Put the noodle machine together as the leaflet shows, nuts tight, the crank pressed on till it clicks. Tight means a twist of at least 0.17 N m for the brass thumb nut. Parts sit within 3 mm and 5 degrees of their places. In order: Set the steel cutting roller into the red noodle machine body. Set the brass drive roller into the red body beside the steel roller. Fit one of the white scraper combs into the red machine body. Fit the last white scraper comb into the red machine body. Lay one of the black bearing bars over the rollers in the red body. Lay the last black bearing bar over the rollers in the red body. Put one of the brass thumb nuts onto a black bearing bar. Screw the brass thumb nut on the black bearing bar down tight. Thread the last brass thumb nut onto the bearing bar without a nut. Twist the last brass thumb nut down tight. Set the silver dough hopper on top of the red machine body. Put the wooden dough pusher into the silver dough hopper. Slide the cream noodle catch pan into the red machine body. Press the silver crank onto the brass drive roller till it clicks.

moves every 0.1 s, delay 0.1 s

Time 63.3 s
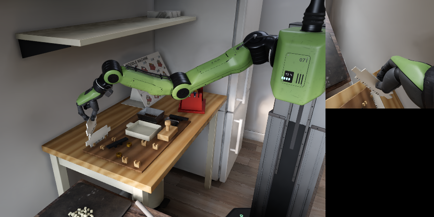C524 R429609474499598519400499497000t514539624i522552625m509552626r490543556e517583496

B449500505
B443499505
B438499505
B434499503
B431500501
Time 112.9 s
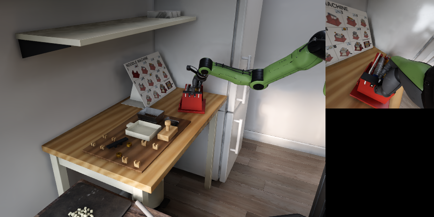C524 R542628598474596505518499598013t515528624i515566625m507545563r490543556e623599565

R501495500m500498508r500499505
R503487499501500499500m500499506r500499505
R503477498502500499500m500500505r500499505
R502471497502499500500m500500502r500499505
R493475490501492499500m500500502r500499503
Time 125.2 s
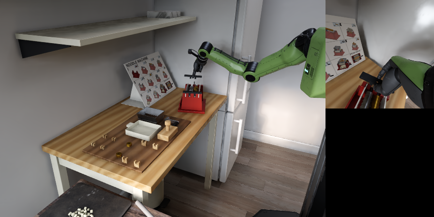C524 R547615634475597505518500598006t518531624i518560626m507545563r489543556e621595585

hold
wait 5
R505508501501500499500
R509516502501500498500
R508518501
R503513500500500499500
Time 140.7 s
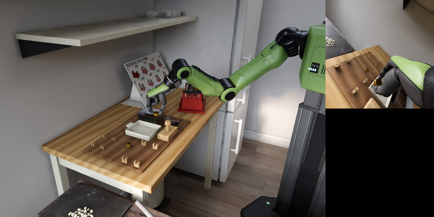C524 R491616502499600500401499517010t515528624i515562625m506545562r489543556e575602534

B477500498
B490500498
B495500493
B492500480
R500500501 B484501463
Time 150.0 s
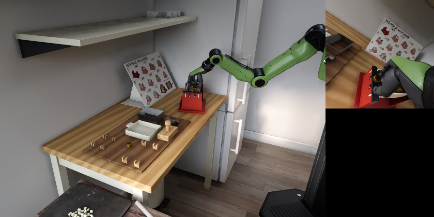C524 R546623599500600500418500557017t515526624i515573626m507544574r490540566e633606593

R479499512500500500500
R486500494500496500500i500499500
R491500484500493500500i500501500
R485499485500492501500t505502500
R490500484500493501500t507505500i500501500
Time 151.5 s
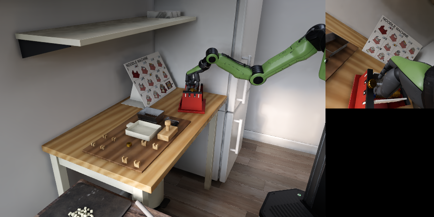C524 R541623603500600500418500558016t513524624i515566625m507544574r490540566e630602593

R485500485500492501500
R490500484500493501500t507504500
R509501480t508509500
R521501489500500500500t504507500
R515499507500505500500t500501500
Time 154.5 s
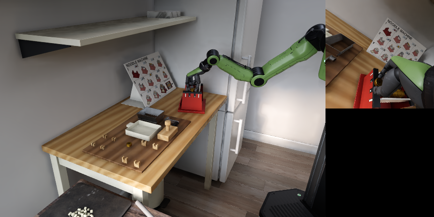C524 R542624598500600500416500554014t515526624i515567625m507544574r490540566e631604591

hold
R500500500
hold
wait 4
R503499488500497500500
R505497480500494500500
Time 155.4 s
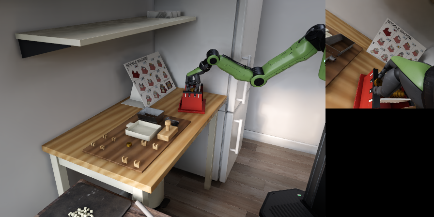C524 R542624598500600500416500554014t515526624i515567625m507544574r490540566e631604591

R504498493500498500500
R504499511500505500500
R511500517500508500500i500496500
R516501515500508500500
R501501517i500493499
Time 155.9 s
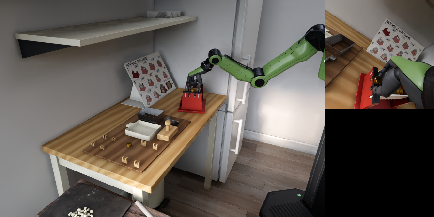C524 R545623598500600500417500556017t515526624i515573626m507544574r490540566e632605592

R481499517i500493499
R480499503500498500500i500499500
R490501487500494500500i500501500
R490500484500492500500i500502500
R485499486500493500500t507504500
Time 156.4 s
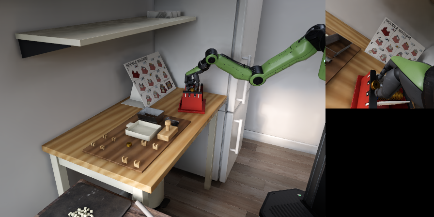C524 R540623600500600500416500554018t509522624i515566625m507544574r490540566e630602592

R499500483500495501500t508507500
R518501482500498501500t506511499
R520501497500503500500t501504499
R511498513500506500500t499500500
R511500517500508500500t498498500
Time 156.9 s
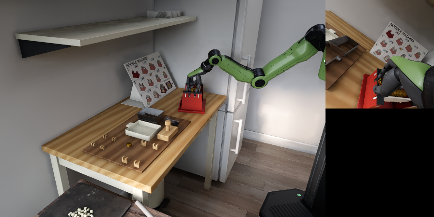C524 R543623595499600500414499551014t517528624i516570626m507544574r490540566e631605590

R515501515500508499500
R501500517500506499500i499494499
R482499517500502500500i500494499
R480500503500497500500i500499500
R490501487500494500500
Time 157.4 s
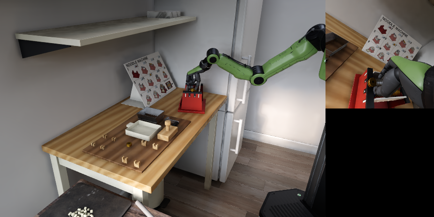C524 R541623603500600500419500559015t515525624i515567625m507544574r490540566e631603594

R489500483500492501500
R485499485500493501500t507504500
R499499483500495500500t508508500
R518501483500498500500t506511499
R520501497500502500500t501504500
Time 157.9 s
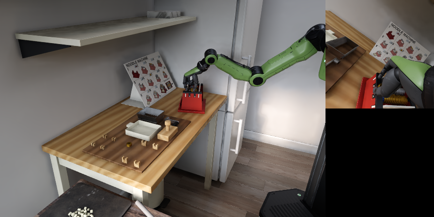C524 R539623595500600500413500549015t516526625i515567625m507544574r490540566e628602589

R511499513500506501500t499500500
R511500517500508500500t498498500
R516500515500508499500
R501500516500505499500i500494499
R481499517i500494499
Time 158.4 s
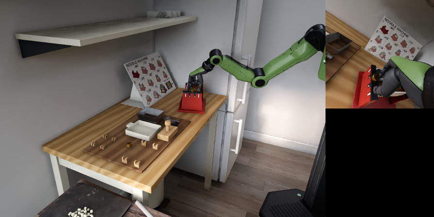C524 R546624600500600500419500558015t516526624i515569626m507544574r490540566e634606593

R480499504500498500500i500499500
R490501487500494500500
R489500483500492501500
R485499485500493501500t506504500
R499499483500495501500t508508500
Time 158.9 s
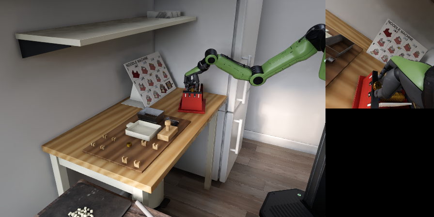C524 R539623599500600500415500553020t510520625i515567625m507544574r490540566e629602591

R518501482t506511499
R520502497500503500500t502504500
R511499513500507500500t499500500
R511499517500508499500t498498500
R515500515500508499500t498498500
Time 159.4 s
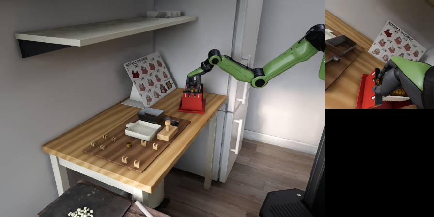C524 R543623597499600500416499554015t517528625i516572626m507544574r490540566e632605591

R501500517i500494499
R482499517i500494499
R481500503500497500500i500499500
R490501487500494500500
R489500484500493501500
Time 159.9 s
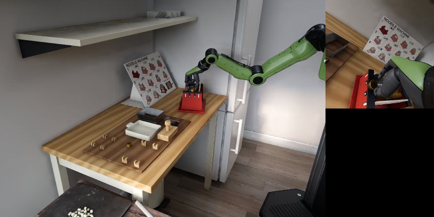C524 R540624602501600500417500556017t511523625i515567625m507544574r490540566e630602593

R485499488500494501500t506504500
R496501494500498500500t508508499
R513503501500503500500t507512499
R515503504t503510498
R508501502
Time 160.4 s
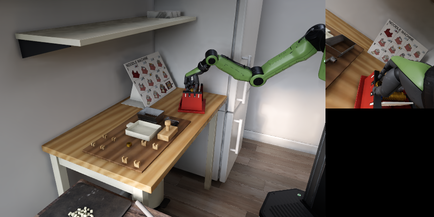C524 R541624598500600500416500554014t518526624i515567626m507544574r490540566e629603591

Rt499504499
R500500499500500500500t498502500
Rt497501500
hold
Rt497500500
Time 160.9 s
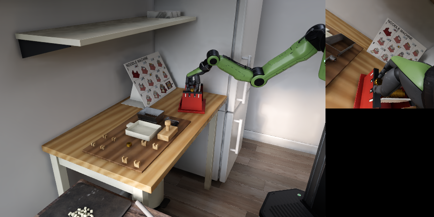C524 R542624598500600500416500554012t517529624i515567626m507544574r490540566e631604591

hold
Rt498500500
Rt499499500
Rt499499500
hold
Rt500504500i500495500
Rt501505500
Ri500494500
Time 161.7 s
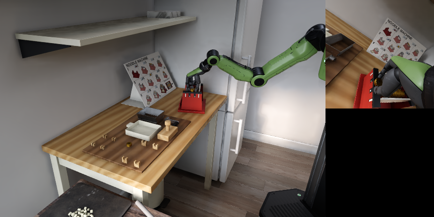C524 R542624598500600500416500554012t514528624i515567626m507544574r490540566e631604591

Rt501502499i500496499
Rt501508498i501491497m500500498r500500498
Rt501513496i502486495m500500497r500500497
Rt502515496i503485495
Rt502515496m500500497r500500497
Ri502486496m500500497r500500497
Rm500500497
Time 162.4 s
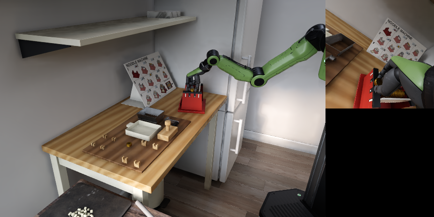C524 R542624598500600500416500554009t514530624i516563625m507544571r490540563e631604591

Rm500500497r500500497
hold
Rm500500497r500501497
hold
Rm500500497r500501498
hold
Rm500501498r500501498
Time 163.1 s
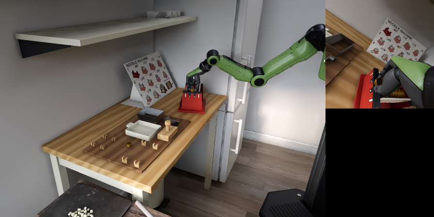C524 R542624598500600500416500554009t514530624i515563626m507544565r490542557e631604591

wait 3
Rt501508498i501493498m500500501r500500501
Rt500496500i500504500m500500502r500499502
Rt498495500i502505500m500500503r500499503
Rt493497500i506503500m500500503r500499503
Rt488502500i511498500
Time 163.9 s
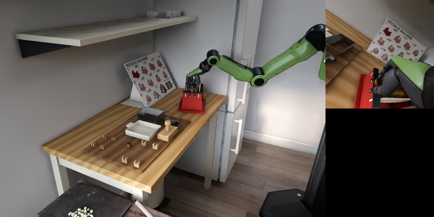C524 R542624598500600500416500554015t513526624i516567626m507545566r490541558e631604591

Rt486507500i513493500m500500502r500500502
Rt491508500i509492500
Rt500510500i502491499m500500502
Rt509513499i495487497r500500501
Rt512514498i492485495
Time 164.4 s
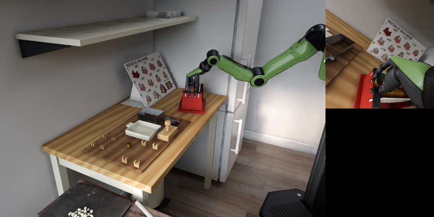C524 R542624598500600500416500554002t500535625i529558625m507545569r490541560e631604591

Rt513509499i494489496
Ri494489496m500500501r500500501
Rt513509498
R500500500t513510497i494489495
Rt513512496i494488494
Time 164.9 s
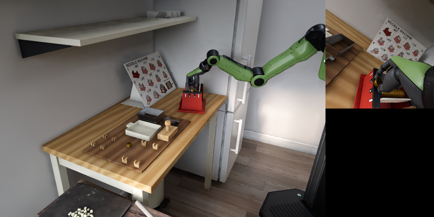C524 R542624598500600500416500554003t504534625i526559626m507545570r490541562e631604591

Rt513513496i494488495
Rt513514496i495487495
Rt512515495i496486495
hold
Rt502499499i497501499
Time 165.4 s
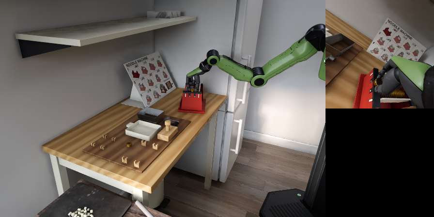C524 R542624599500600500416500554009t513530625i517563626m507545570r490541562e631604591

Rt500496500i499505500
Ri500505500
Rt496498500i504503500
Rt490501500i509499500
Rt486505500i513495500
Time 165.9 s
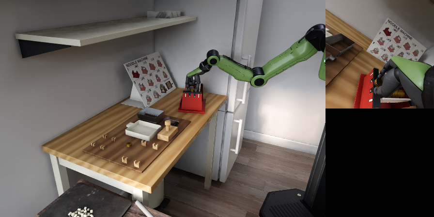C524 R542624598500600500416500554015t512526625i518567626m507545570r490541562e631604591

Rt488507500i512493500
Rt496509499i505491499
Rt505512499i497488498
Rt511515498i492485496
Rt513509499i493489496
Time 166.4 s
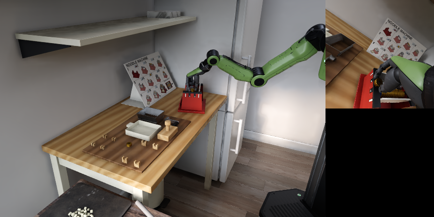C524 R542624598500600500416500554001t501535624i529557625m507545570r490541562e631604591

Rt513509499
Ri495490496
Rt513510498i495489496
Rt513511497i495489495
Rt513512496i494488495
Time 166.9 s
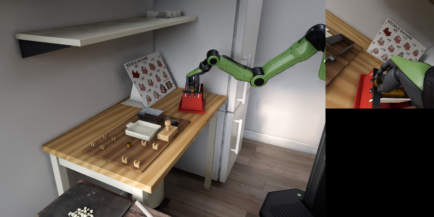C524 R542624598500600500416500554004t504533625i526559626m507545570r490541562e631604591

hold
Rt512514496i495487495
Rt511516495
Rt502500499i498501499
Rt499498499i500503499
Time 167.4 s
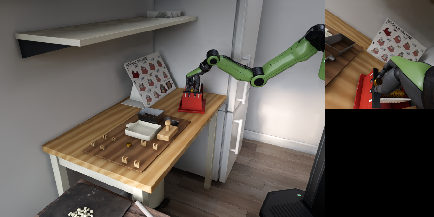C524 R542624599500600500416500554009t513530625i517563626m507545570r490541562e631604591

Rt499496499i501505499
Rt497497500i502503500
Rt493500500i507500501
Rt489504500i510496500
Rt489507500i511493500
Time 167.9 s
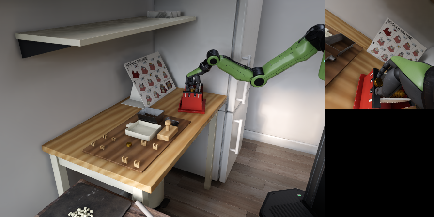C524 R542624598500600500416500554015t509526624i520567626m507545570r490541562e631604591

Rt494508500i506493500
Rt502510500i499490499
Rt509514499i493486497
Rt512514498i492485495
Rt513509499i494490496
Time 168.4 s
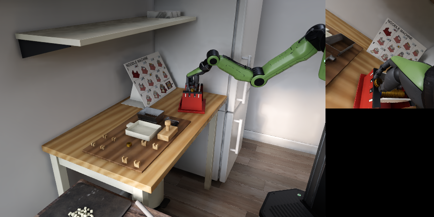C524 R542624598500600500416500554000t501536625i528557626m507545570r490541562e631604591

hold
hold
hold
Rt511510498i496489496
hold
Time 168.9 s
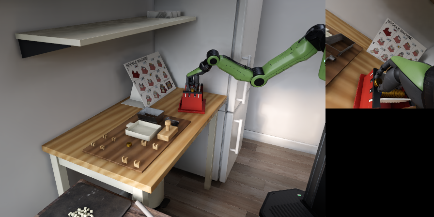C524 R542624598500600500416500554003t504534625i526559626m507545570r490541562e631604591

hold
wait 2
Rt506512498i497489496
Rt500504499i500497498
Rt496498499i504503499
Rt498497500i503504500
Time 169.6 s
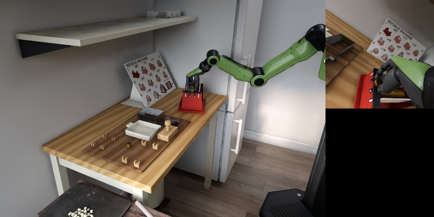C524 R541624598500600500416500554004t503533625i525559626m507545570r490541562e631604591

Rt502495500i498505500
Rt508494500i492506500
Rt512494500i489505500
Rt499500500i501500500
Rt501500500i499500500m500499502r500500501
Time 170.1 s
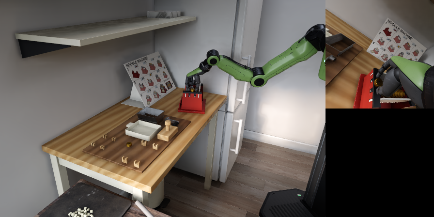C524 R542624598500600500416500554014t508527624i521567625m507545570r490541562e631604591

Rt505499500i496501500m499499504r500499504
hold
Rt506500500i496500500
hold
Ri499498500
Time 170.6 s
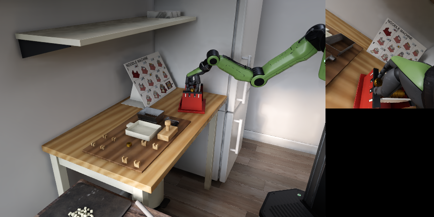C524 R542624598500600500416500554015t514526625i516568626m506544574r490540565e631604591

Rt500501500
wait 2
Rt500503500i500497500
Rt500505500i500494500
Rt500505500i500494500
Rt500502499i500497499
Rt500508498i501492497m500500499r500500499
Rt501513496i502487495m500500497r500500497
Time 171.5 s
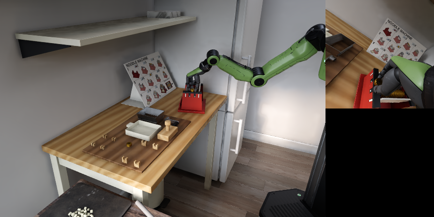C524 R542624598500600500416500554011t515528625i515564626m506544574r490540566e631604591

Rt501515495i502485495
Rt501516495m500500497r500500497
Rm500500497r500500497
Rm500500497
Rm500500497r500500497
hold
